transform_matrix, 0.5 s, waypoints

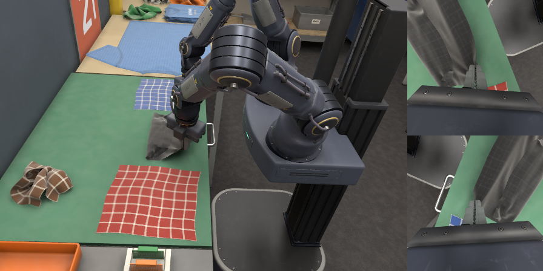R 370 -114 794, -1 22 -98, 86 51 11, 2. L 379 87 788, 0 -22 -97, -85 51 -12, 2. Base. Camera 384 875 1443, -6 -79 -61, -100 2 7
right matrix: -0.519 0.855 -0.006 0.370 0.834 0.507 0.217 -0.114 0.189 0.107 -0.976 0.794; gripper: 0.002
left matrix: -0.524 -0.852 -0.002 0.379 -0.830 0.511 -0.222 0.087 0.190 -0.115 -0.975 0.788; gripper: 0.002
base: 0.000 0.000 0.000

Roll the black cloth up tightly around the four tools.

right matrix: -0.263 0.965 -0.005 0.395 0.860 0.236 0.453 -0.118 0.438 0.115 -0.891 0.822; gripper: 0.000
left matrix: -0.278 -0.961 0.003 0.400 -0.861 0.248 -0.444 0.089 0.426 -0.126 -0.896 0.812; gripper: 0.000
